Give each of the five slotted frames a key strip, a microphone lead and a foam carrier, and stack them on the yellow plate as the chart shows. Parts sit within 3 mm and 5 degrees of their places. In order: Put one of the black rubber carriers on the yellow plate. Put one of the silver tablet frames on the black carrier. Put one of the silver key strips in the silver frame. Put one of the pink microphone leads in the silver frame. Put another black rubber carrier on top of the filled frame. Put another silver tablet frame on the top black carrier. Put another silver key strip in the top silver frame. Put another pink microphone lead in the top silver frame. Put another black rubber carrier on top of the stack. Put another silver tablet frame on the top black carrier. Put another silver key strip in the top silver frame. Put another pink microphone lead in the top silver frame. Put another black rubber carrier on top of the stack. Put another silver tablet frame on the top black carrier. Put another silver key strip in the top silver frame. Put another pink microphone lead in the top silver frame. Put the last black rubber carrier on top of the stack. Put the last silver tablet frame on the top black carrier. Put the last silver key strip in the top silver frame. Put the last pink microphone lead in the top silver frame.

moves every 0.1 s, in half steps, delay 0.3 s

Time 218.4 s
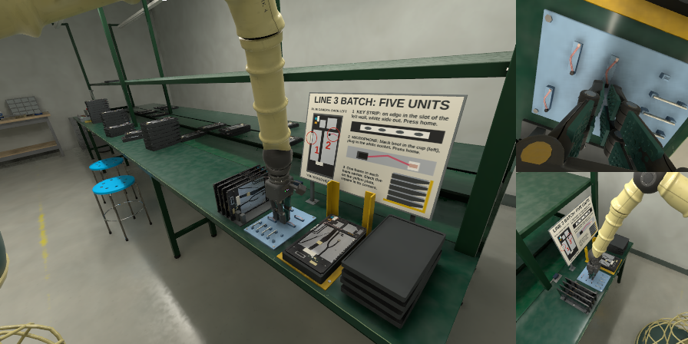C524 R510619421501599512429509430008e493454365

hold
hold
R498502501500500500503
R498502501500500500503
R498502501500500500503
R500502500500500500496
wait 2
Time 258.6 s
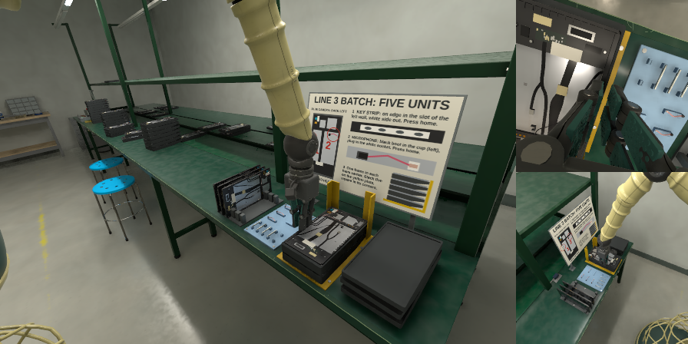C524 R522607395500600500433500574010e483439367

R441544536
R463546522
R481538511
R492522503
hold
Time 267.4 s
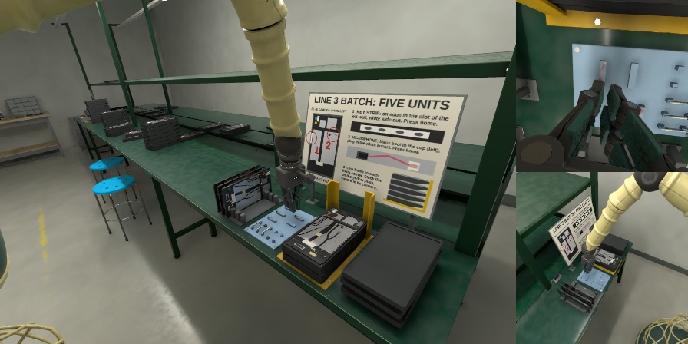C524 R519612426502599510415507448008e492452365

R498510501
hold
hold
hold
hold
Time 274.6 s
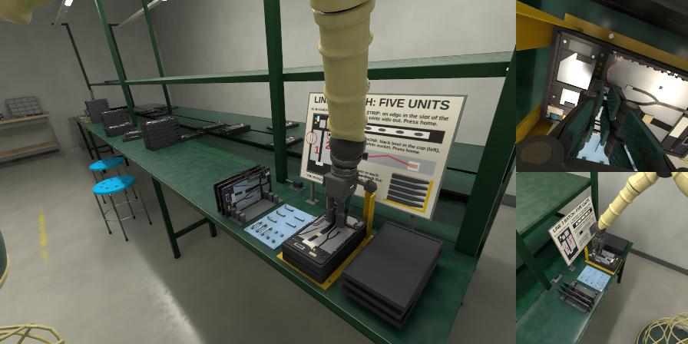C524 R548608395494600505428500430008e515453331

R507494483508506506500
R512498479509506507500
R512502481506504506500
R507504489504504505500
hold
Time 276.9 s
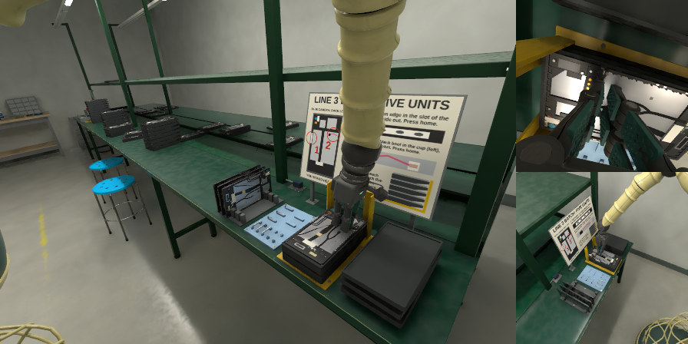C524 R551609391490599512425500433008e520456320

R497502499
hold
hold
R498502501
hold
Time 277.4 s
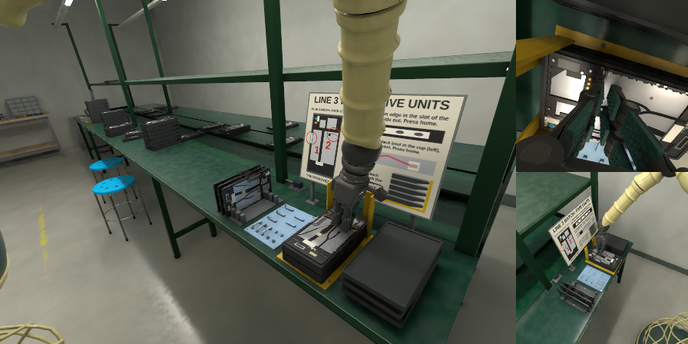C524 R550609391490599512425500433008e520456320

hold
R498496501
R498490501
hold
hold
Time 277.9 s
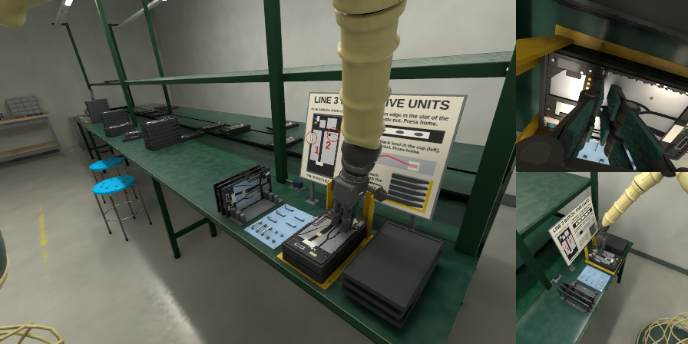C524 R550609391490599512425500433008e520456320

R500498500
hold
hold
hold
R500500500500498500500
R500506500
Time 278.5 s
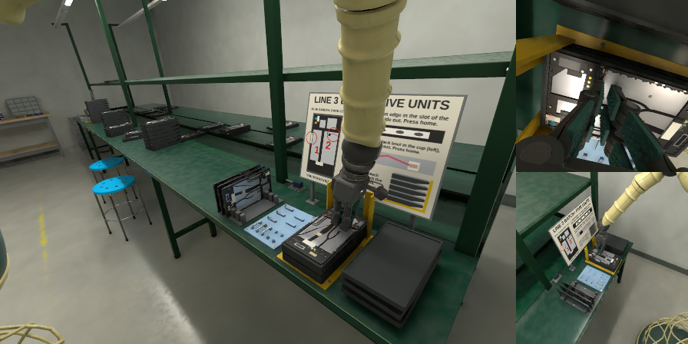C524 R550608391489599512425500433008e520455320

R499510498
R497510499
R498510501
R498514501
R500500500
hold
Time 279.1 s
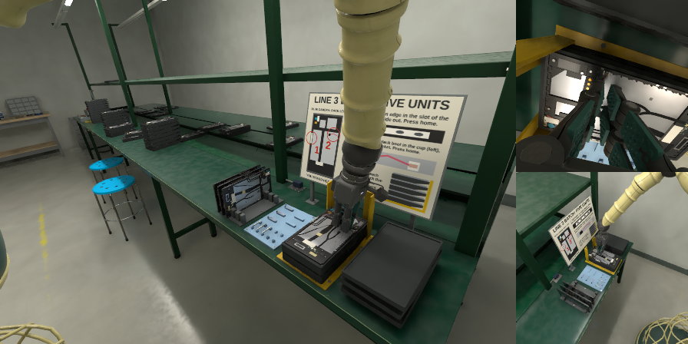C524 R551609390489599512426500433008e520456320

hold
hold
hold
R498502501
R497500499
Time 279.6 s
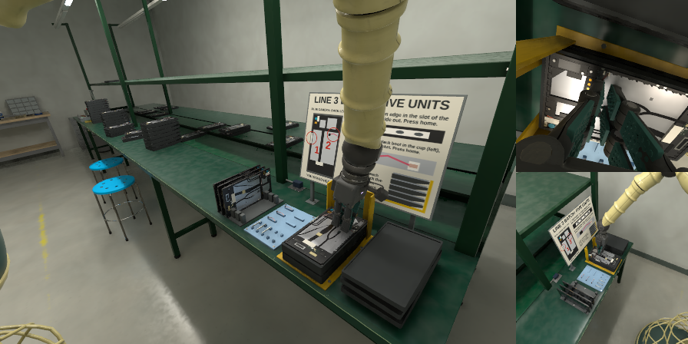C524 R551609391490599512426500433008e520456320

R500484494500506500500
R504466488500514500500
R510452481499526498500
R515452476499538498500
R511470477497550499500
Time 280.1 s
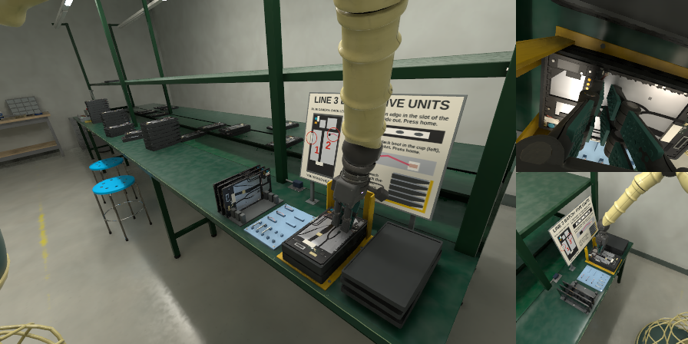C524 R551608390490599512425500434008e520455320

R504490482497562499500
R501500485495574498500
R501498485495582498500
R500498481495588498500
R499500479495592498500
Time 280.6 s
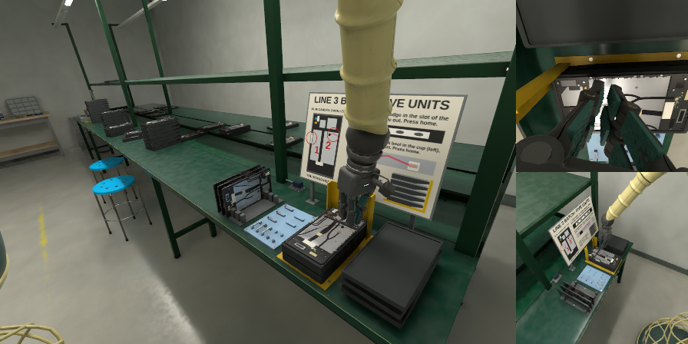C524 R553599384496599514405501468008e515444320

R503500478495594498500
R506502475495594498500
R512500468494594500500
R520500461494594502500
R526500459495594504500
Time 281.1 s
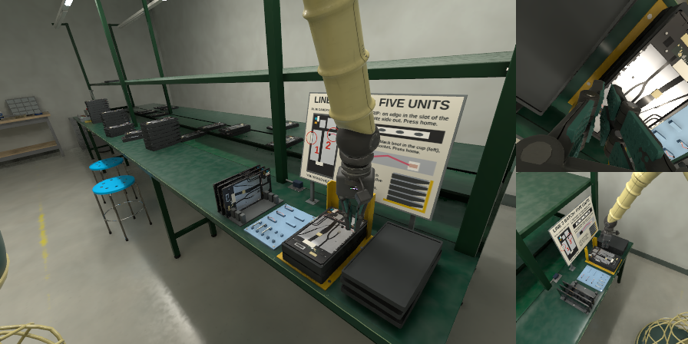C524 R554599379508599509412503548008e502436340

R525502457495594504500
R525500457495594504500
R523498458495594504500
R523500458494594502500
R526500459494594502500
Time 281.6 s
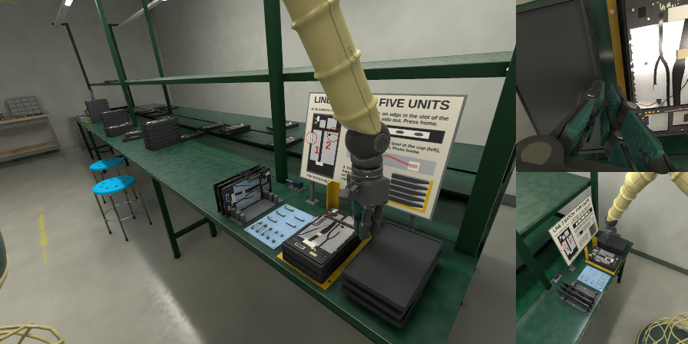C524 R559599369508600497482505598008e493439356

R527502461497594503500
R527502461499594504500e506542517
R528502465501594504500
R527502467501594504500
R527502469501594504500
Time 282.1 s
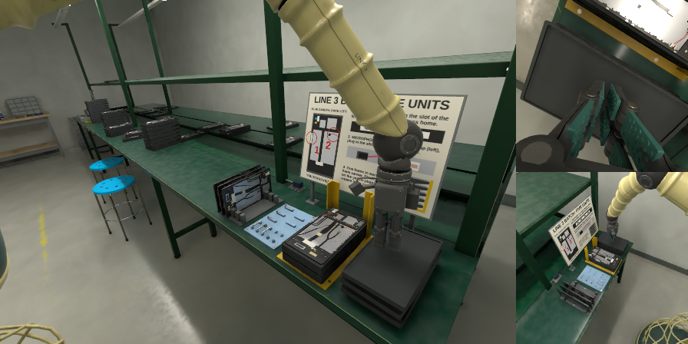C524 R566599358498600490564509576008e490449366

R529502469503592501500
R527502469503588501500
R526502472503584503500
R522502477503576503500e518520490
R517506481501566502500
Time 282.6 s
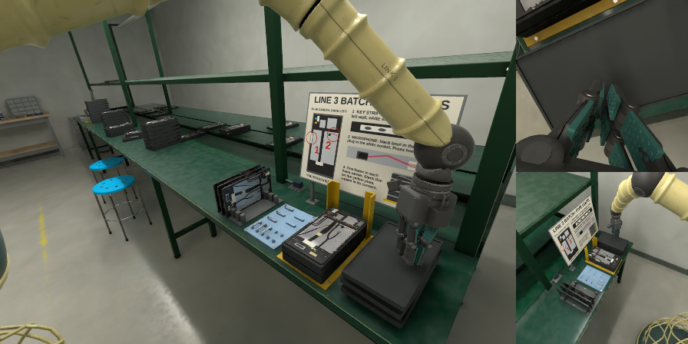C524 R574600349489599498599511500008e495458365

R509512488500554500500
R503516497502542499500
R500514500502530499500
R498510501502522499500
hold
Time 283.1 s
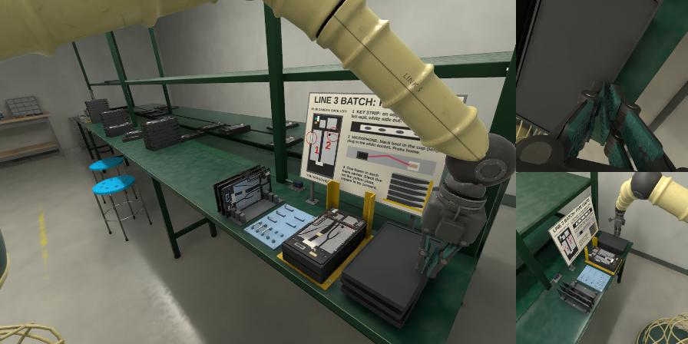C524 R579601344489599508578513438008e499463363

R498500501
R500498500500500500500
hold
hold
R497502499
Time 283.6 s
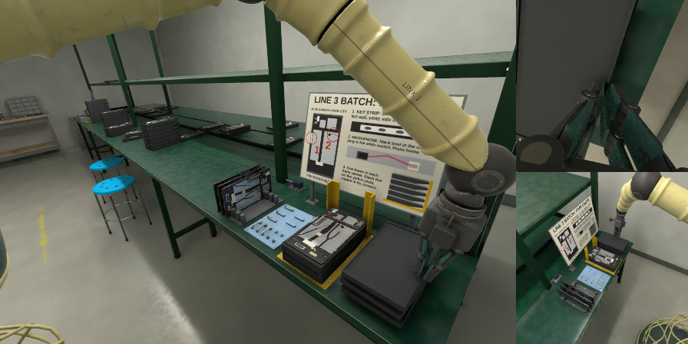C524 R579604344491599511566514426008e500465362

R497506499501498497500
R498510501
R500510500
R500510500
R498498501
hold
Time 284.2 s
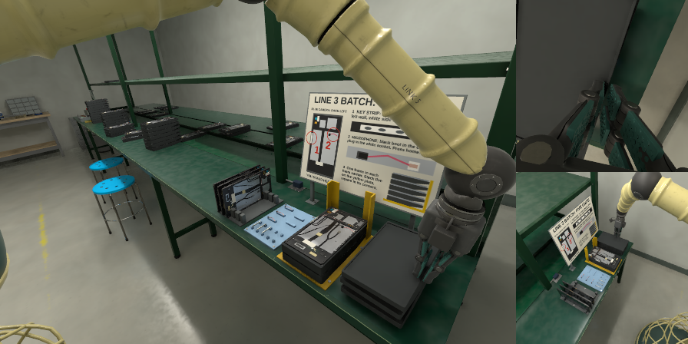C524 R579605344492599511567514427008e501465362

R500500500
hold
hold
hold
hold
R500500500500500500492
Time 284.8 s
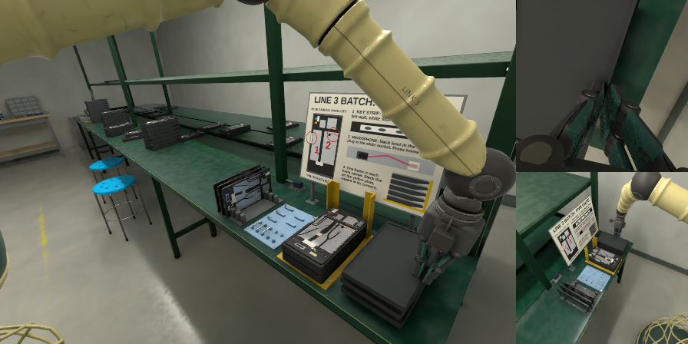C524 R579606344492599511567514427008e501465362

hold
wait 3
R500492500
R500486500
R498488501
hold
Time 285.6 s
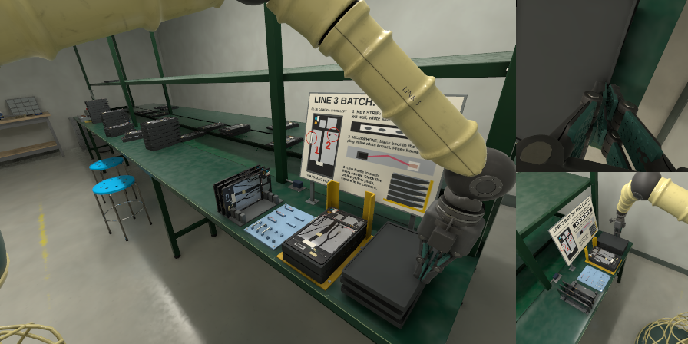C524 R579606344491599511567514427003e501465362

hold
R500498500
R497496499
R491484493500492500500
R483472489498484501500
R481472494498472501500
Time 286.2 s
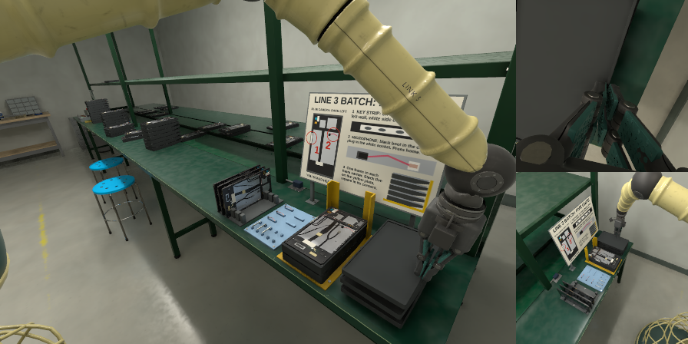C524 R579604344491599511567514427003e500464362

R480480503499462503500
R483490517501452502500
R485496524500448500500e487492511
R485498529500446500500e486498515
R483498529500446500500e488498513
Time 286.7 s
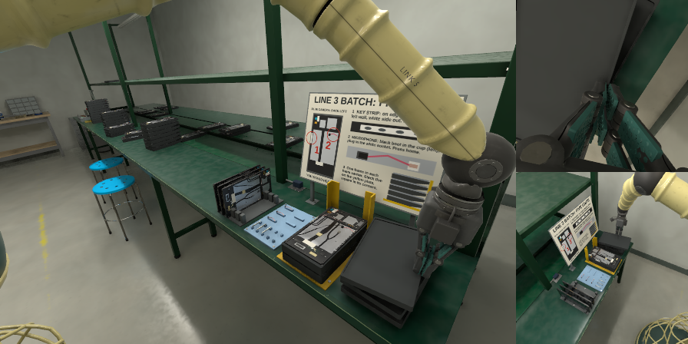C524 R576599342489599508580514441003e499459361

R485498529500446500500
R486498526500446500500
R485498529501446502500
R483498529501446502500
R480498533500446500500
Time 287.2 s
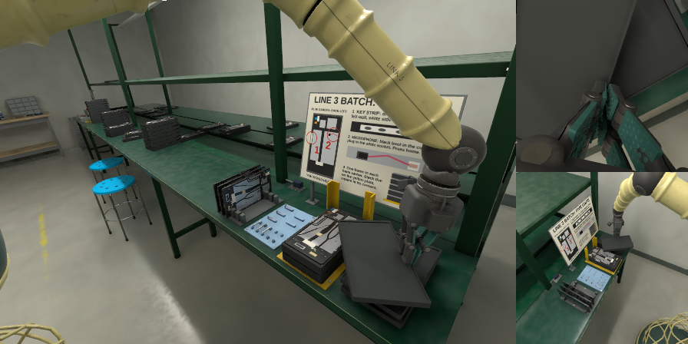C524 R572599349487599502598514487003e495457364

R473498537502448499500
R465498544502448499500e472486523
R458498549500446500500e466486529
R454498550498446501500
R454500550500446500500
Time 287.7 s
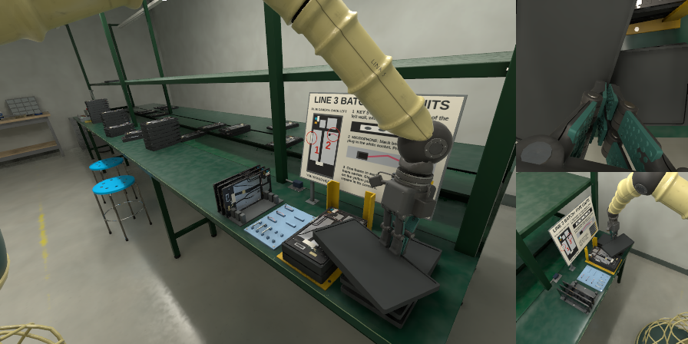C524 R567599358487599495592514536003e492454367

R454500550501446502500
R453498548501446502500
R451498547500446500500
R448498544500446500500
R446496540500446500500
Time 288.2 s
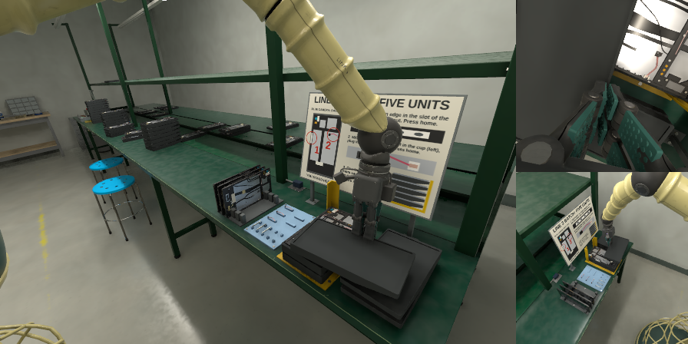C524 R555599371491599489563514577003e483450373

R448498538500446500500
R446500538501446502500
R448498538501446502500
R451498534500448500500
R454498533500448500500
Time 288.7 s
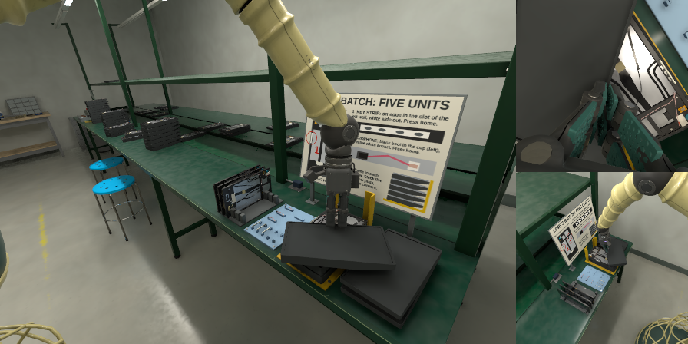C524 R542599383498599486517514598003e474444377

R457498530500446500500
R462498526501446502500
R467500520501454502500
R472502518500462500500
R485510518500474500500
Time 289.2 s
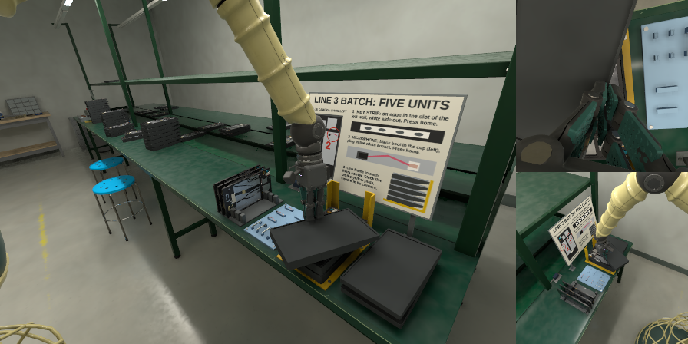C524 R529599392505599487467514593003e468439378

R495518517500484500500
R501516510
hold
hold
hold
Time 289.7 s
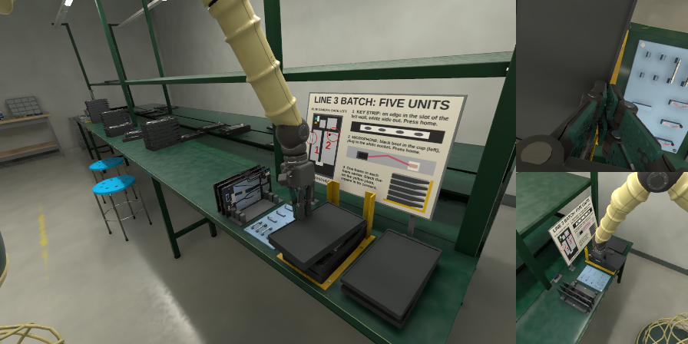C524 R523600397508599489441514580003e467438379

R502498506500498500500
R505500509
R510500511
R510500511
R506498511
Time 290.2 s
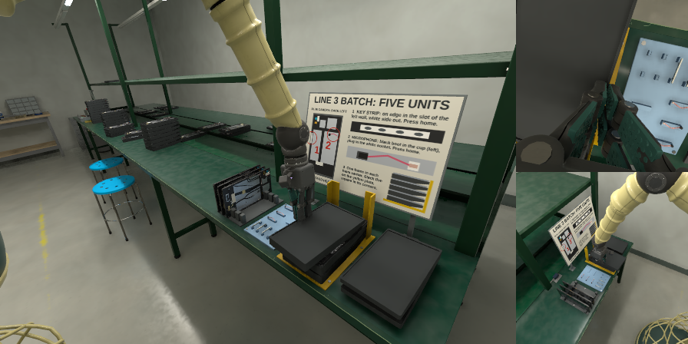C524 R524602398508599489439514578003e468439379

R503498509499498498500
R507498508499496498500
R513500508502494499500e503506501
R519500506502490499500e509506497
R518500502500488500500
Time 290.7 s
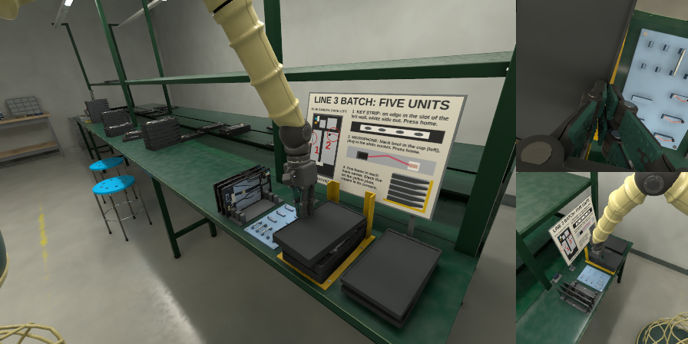C524 R526602401508599489439514578003e468440380

R511502500
hold
R498502501
hold
hold
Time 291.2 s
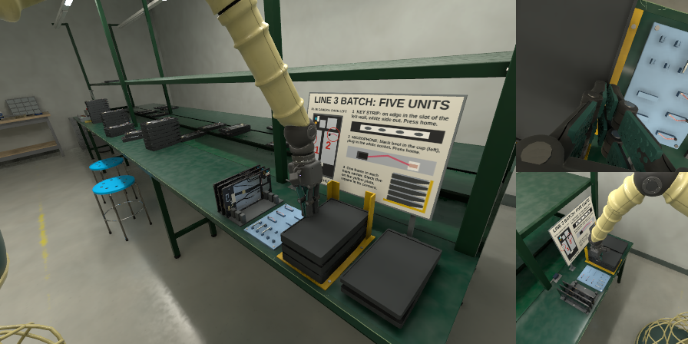C524 R530602402509599490434514573003e470442379

R500500500500498500500
R500500500500498500514
R498498501500500500503
hold
R499490498
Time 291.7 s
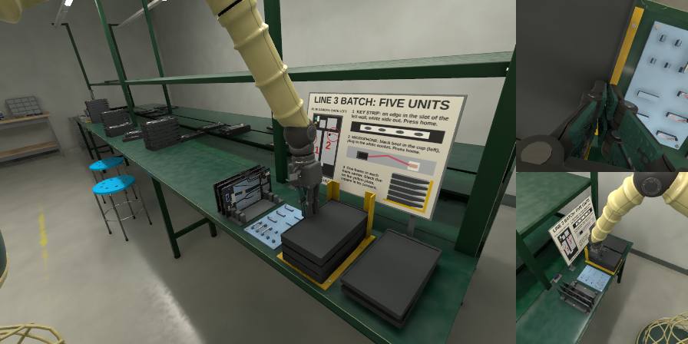C524 R530602402510599490434514573003e470442379

R499484498
R500486500
hold
hold
hold
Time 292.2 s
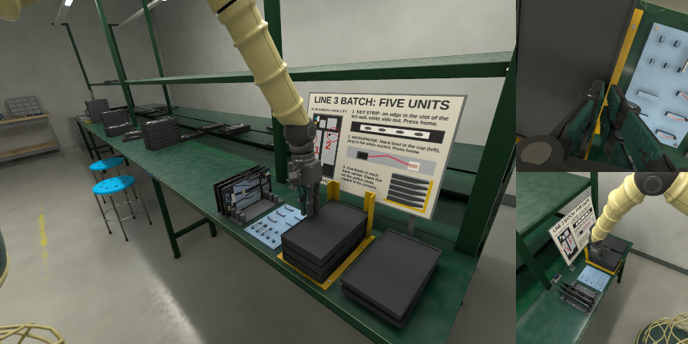C524 R530601402510599490434514573008e469441379

R484488516503500501504
R468478530506500506500
R458478538514500514500
R452486538523500524500
R448490539534500530500e594478405
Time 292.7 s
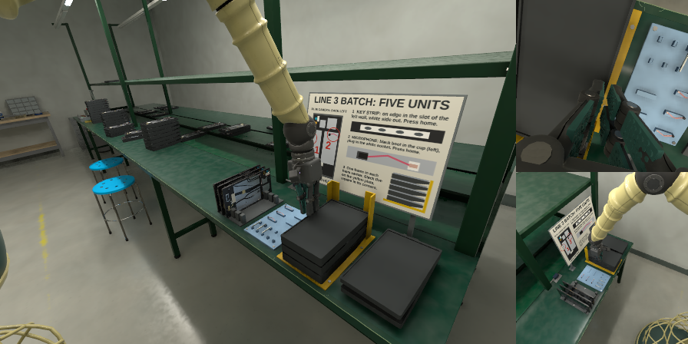C524 R529599403509599490434513574008e468439379

R441488544540500535500e605492395
R436486548543500538500e607510394
R436482552544500540500e604526398
R436486548544500540500e601546403
R440490547544500540500e597564409
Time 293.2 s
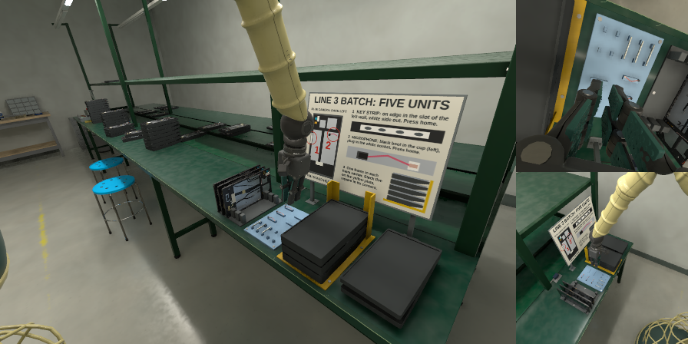C524 R516596414488598513434482573012e484434361

R444496541544500540500e601590403
R450500539544500540500e602614398
R453504536544500540500
R455506535544500540500
R459508534543502538500
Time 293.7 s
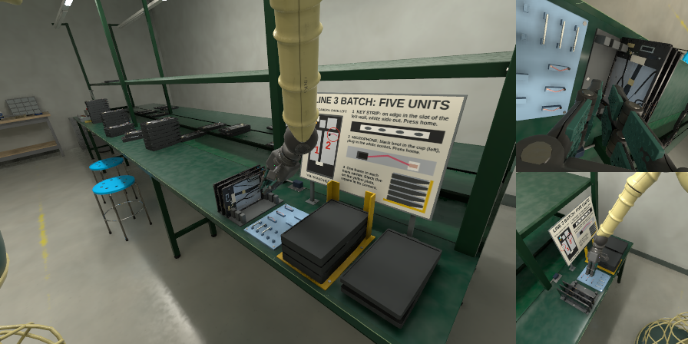C524 R499593427457577548448436557012e509446338

R460508531542502536500
R464506525537502532500
R469508521531502527500
R474508522524502521500
R479508518518502515500
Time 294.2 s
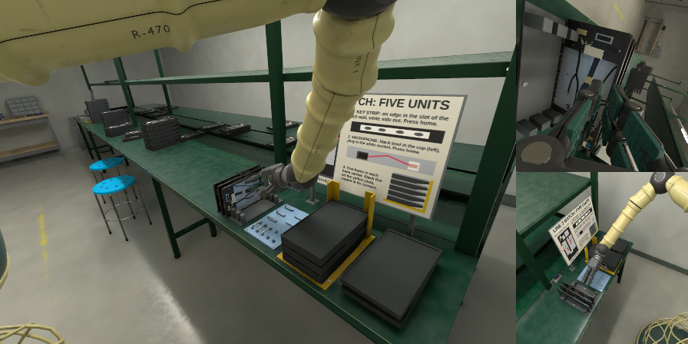C524 R487595436437536569476407527012e527482319

R487504511
R495502504503500503500
R498500501
hold
hold
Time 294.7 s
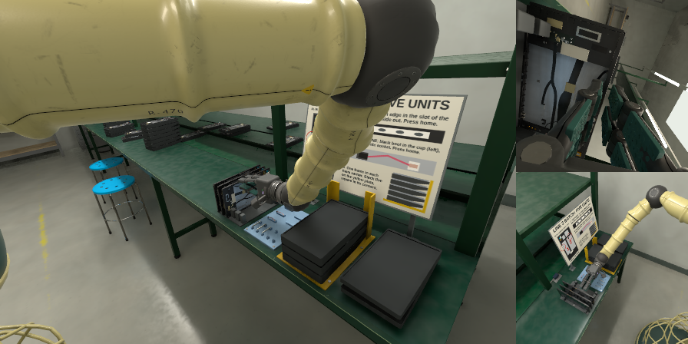C524 R481597441434512574492401509012e528500318

hold
R496500501
R493500505
R493500509
R493500509
R493500509
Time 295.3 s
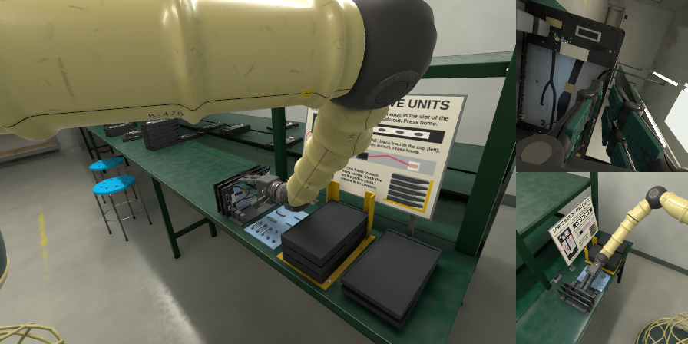C524 R481597442434512574492401508012e528501319

R493498509
R491498510
R490500508
R492500507
R493500509
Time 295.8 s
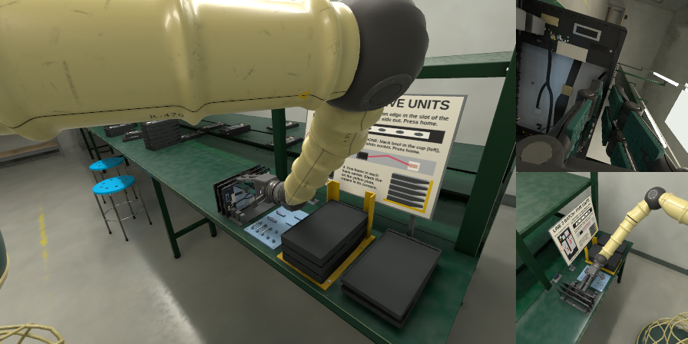C524 R479597444434512574492401508012e527502320

R493500509e496494512
R500498500e500498500
R500498500e501502497
Re501506497
hold
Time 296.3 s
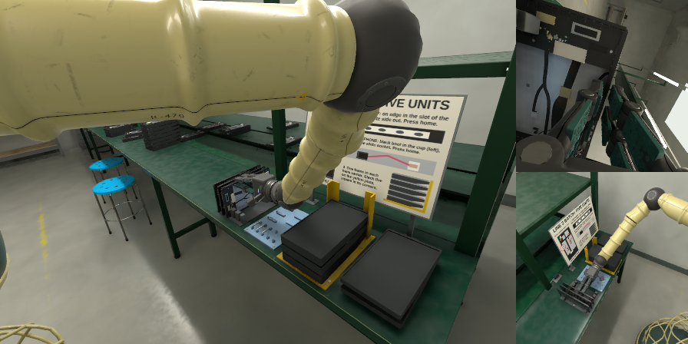C524 R478597445434512574492401509011e527502322

hold
hold
hold
R498500501500500500488
hold
hold
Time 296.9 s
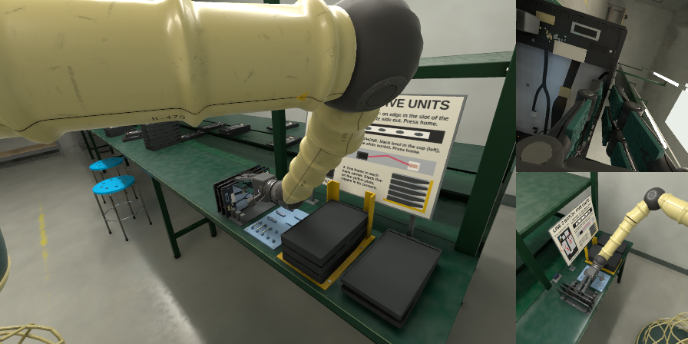C524 R478597445434512574492401509012e527502322

hold
hold
hold
R496476501
R496452501
R499434503
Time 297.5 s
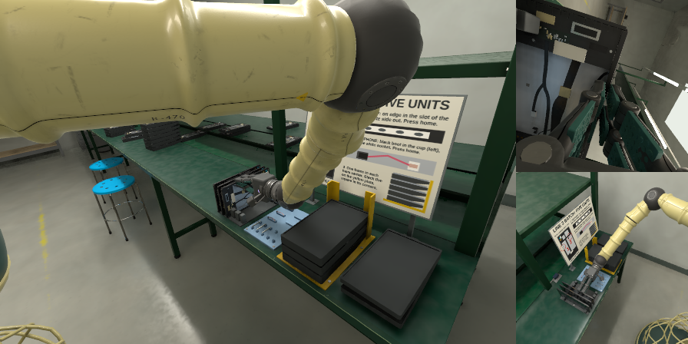C524 R478597445434512574492401508006e527502322

R499434498499498496500
R506454487490498489500
R513480476478500480500
R517498469471500472500
R518506466468500469500
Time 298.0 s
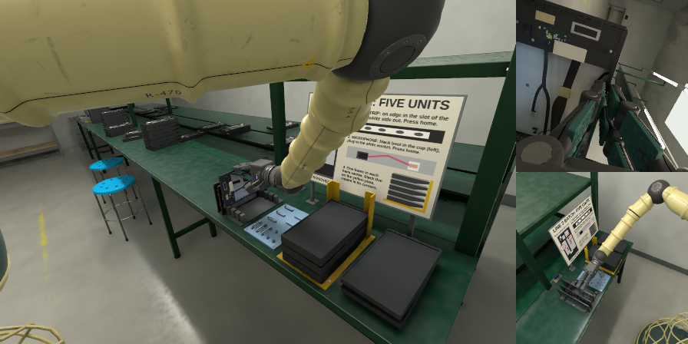C524 R478584445434514574490401510006e528493318

R519512464466500470500
R519514464465500468500
R521514463465498468500e444378562
R521512463465498468500
R521512463465500468500
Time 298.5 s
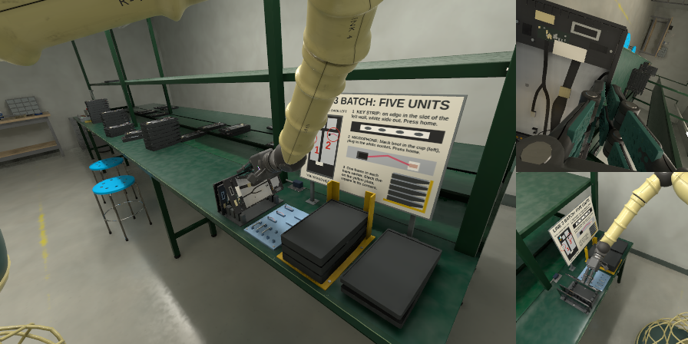C524 R483585436442549566468413536006e524469318

R521514463465500466500
R523512462465500466500
R523512462465500468500
R521512463465500468500e377436607
R522512460465500466500e375452603
